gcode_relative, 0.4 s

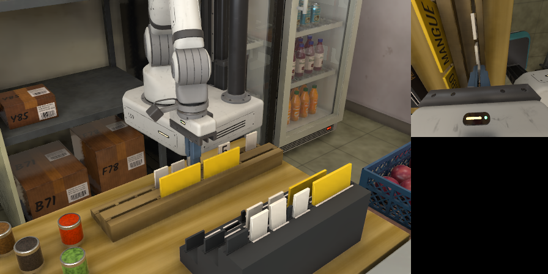R 257 335 44, 0 0 -100, -11 -99 0, 4. Base. Camera 787 950 558, -59 -64 -49, -73 68 -1

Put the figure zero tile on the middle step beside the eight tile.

G91 G1 X1.9 Y3.5 Z46.9 A-0.1 B0.1 C4.5 S0.0
